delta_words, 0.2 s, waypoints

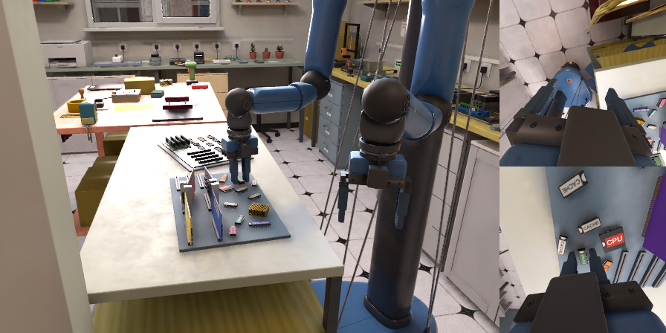R -29 450 1055, 1 100 0, -90 0 -44, 26. L 228 363 660, -1 100 -1, -98 0 22, 94. Base. Camera 477, 0 37 93, 100 0 0

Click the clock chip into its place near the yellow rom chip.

R right 0 tipaway 0 close 26 L right 1 away 1 B500500500
